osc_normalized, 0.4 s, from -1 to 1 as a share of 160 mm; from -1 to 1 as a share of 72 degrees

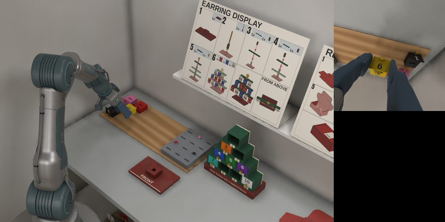R 545 253 85, 45 -2 -89, 6 100 1, 43. Base. Camera -416 -935 1277, 57 54 -62, 69 -72 0

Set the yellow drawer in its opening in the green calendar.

[-0.055, -0.560, 0.006, 0.000, -0.001, 0.007, 0.10, 0.000, 0.000, 0.000]
